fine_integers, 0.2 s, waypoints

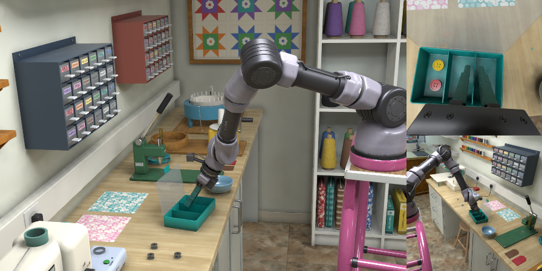R 323 -713 44, 0 -53 -85, -100 0 0, 18. Camera 1855 -51 801, -89 -35 -29, -36 93 -3
32349,-71305,4432,19045,-19091,5450,1791

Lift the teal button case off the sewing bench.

32387,-71297,2882,19047,-19085,5450,1791
